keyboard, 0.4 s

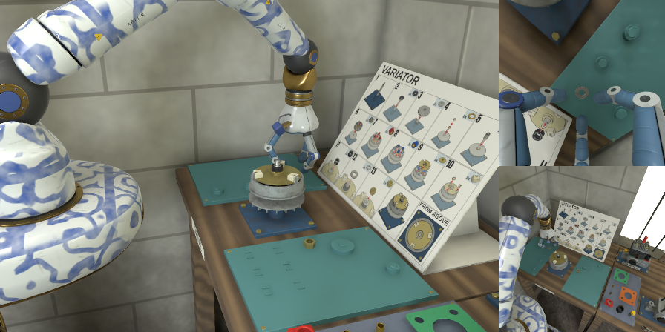R 106 421 973, 0 100 -1, -47 1 89, 43, tips 0 -34 136, 24 13 133, -24 14 133. Base. Camera 1265, 0 40 92, 100 0 0

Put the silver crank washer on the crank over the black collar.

> d1 f13 w1 x15 thumb 0 1 0 index -5 -3 -2 middle 5 -3 -3
